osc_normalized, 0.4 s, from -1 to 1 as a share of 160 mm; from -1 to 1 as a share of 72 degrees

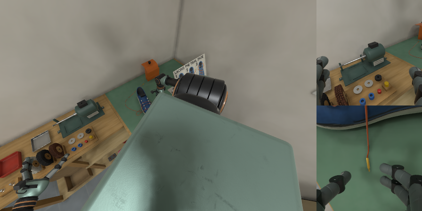R 342 -586 862, 2 3 -100, 77 -63 0, 46, tips 0 -39 146, 12 25 147, -12 25 147. L 589 133 1075, 62 -76 -19, -78 -59 -20, 126, tips 0 75 145, 12 -74 147, -12 -74 147. Base. Head -62 57. Camera 85 -63 1649, 25 -48 -84, -89 -46 0

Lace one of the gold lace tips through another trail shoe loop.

[0.018, 0.022, -0.004, -0.011, -0.007, 0.559, 0.72, 0.000, 0.098, 0.001, 0.000, -0.032, 0.001, 0.000, -0.032, 0.001, 0.000, 0.000, 0.000, 0.000, 0.000, 0.000, -1.00, 0.000, 0.000, 0.000, 0.000, 0.000, 0.000, 0.000, 0.000, 0.000, 0.000, 0.000, 0.000, 0.000, 0.000]
